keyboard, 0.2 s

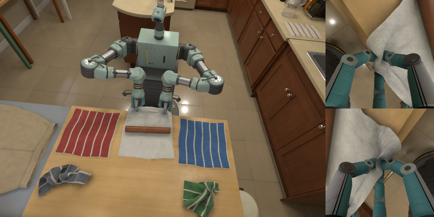R -103 973 673, -4 87 -50, 7 50 86, 0, tips 0 -11 146, 5 3 143, -5 3 143. L 83 973 658, -4 86 -50, -7 -50 -86, 0, tips 0 9 144, 5 -4 142, -5 -4 142. Base. Camera 1848, 6 82 58, 100 -7 0

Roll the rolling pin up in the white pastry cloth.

R> r5 s2 i1 z21 L> r5 s2 i1 z14
